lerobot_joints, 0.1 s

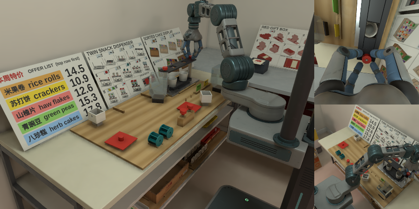R joints 8 27 30 69 0 80 1, 597 -278 168, 0 0 -100, 81 -58 0, 37, tips 0 -28 158, 27 0 157, 0 28 157, -28 0 158. Torso joints 581. Base. Camera -133 1082 607, 52 -72 -45, -81 -59 2
{"j1.pos": 7.8, "j2.pos": 26.6, "j3.pos": 30.2, "j4.pos": 69.3, "j5.pos": 0.1, "j6.pos": 80.4, "j7.pos": 1.0, "grip.pos": 23, "thumb_x.pos": 0.0, "thumb_y.pos": -27.9, "thumb_z.pos": 157.7, "index_x.pos": 27.0, "index_y.pos": 0.0, "index_z.pos": 157.0, "middle_x.pos": 0.0, "middle_y.pos": 27.8, "middle_z.pos": 157.1, "ring_x.pos": -28.4, "ring_y.pos": 0.0, "ring_z.pos": 157.5, "t1.pos": 580.8, "forward.pos": 0.0, "left.pos": 0.0, "turn_left.pos": 0.0}

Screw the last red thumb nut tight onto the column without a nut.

{"j1.pos": 11.4, "j2.pos": 21.8, "j3.pos": 29.6, "j4.pos": 70.2, "j5.pos": -0.1, "j6.pos": 80.6, "j7.pos": -26.2, "grip.pos": 23, "thumb_x.pos": 0.0, "thumb_y.pos": -27.8, "thumb_z.pos": 157.7, "index_x.pos": 27.4, "index_y.pos": 0.0, "index_z.pos": 157.1, "middle_x.pos": 0.0, "middle_y.pos": 28.2, "middle_z.pos": 157.2, "ring_x.pos": -29.0, "ring_y.pos": 0.0, "ring_z.pos": 157.0, "t1.pos": 580.9, "forward.pos": 0.0, "left.pos": 0.0, "turn_left.pos": 0.0}
